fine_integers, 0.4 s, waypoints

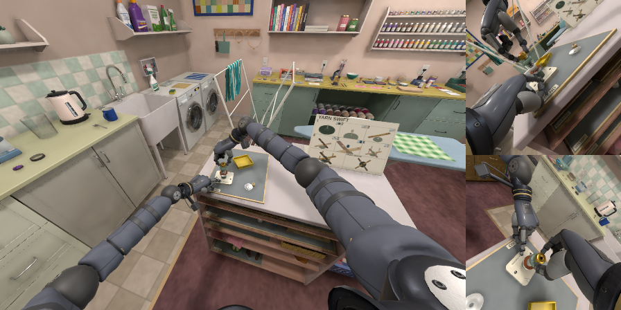R 666 -140 118, 0 1 -100, 22 97 1, 13, tips 16 27 124, 16 66 125, 6 44 66, -10 40 58, -22 40 53. L 619 -57 4, 22 -33 -92, -53 75 -39, 0, tips 33 -78 95, 29 -110 122, 6 -40 64, -9 -37 59, -22 -37 54. Base. Head -17 40. Camera 129 -24 629, 73 -23 -64, -29 -96 0
66622,-13996,11832,3520,31179,91,1295,1645,2716,12412,1559,6635,12522,611,4387,6619,-977,3972,5819,-2162,3996,5293,61905,-5658,363,-9025,28304,-5850,0,3264,-7793,9475,2880,-10981,12176,561,-3979,6426,-943,-3711,5873,-2174,-3742,5432,0,0,0,-2982,6977

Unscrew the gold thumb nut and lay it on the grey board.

66723,-14056,11583,12974,28643,6,1743,1645,2416,12412,1557,6912,12523,610,4295,6948,-977,3972,6025,-2163,3997,5500,61710,-5281,-1037,-9065,28512,-5105,0,3263,-7853,9482,2767,-9082,12577,558,-3981,6416,-945,-3717,5858,-2165,-3799,5403,4,0,11,-2962,6978
